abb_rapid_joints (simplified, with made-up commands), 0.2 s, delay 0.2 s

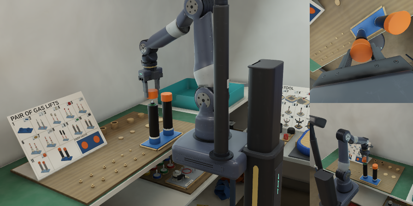R joints 6 13 104 0 63 8, 399 -34 1100, 0 0 -100, -25 -97 0, 55. Torso joints 586. Base. Camera -616 1249 1589, 58 -75 -31, -80 -60 -6
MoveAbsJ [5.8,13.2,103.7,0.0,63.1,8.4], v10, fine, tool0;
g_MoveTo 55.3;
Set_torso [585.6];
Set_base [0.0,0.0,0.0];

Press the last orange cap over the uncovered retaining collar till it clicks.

MoveAbsJ [5.6,14.7,104.3,0.0,61.9,8.6], v40, fine, tool0;
g_MoveTo 46.0;
Set_base [0.0,0.1,0.0];
